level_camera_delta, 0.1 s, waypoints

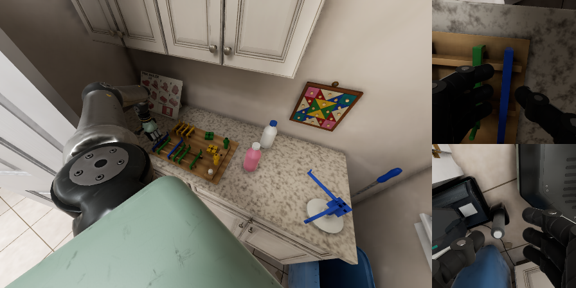R 239 1106 -304, -1 100 -1, -71 0 70, 40, tips 0 -30 145, 23 28 146, 0 28 146, -23 28 146. L -389 659 623, 1 99 -11, -89 6 45, 22, tips 0 21 144, 23 -19 146, 0 -19 146, -23 -19 146. Base. Head 45 48. Camera 1665, 0 74 67, 100 0 0

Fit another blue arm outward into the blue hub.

R500501500501500499501t500500500i500500500m500500500r500500500 L499518501500500500500t500500500i500500500m500501500r500500500 B500500500 E500500
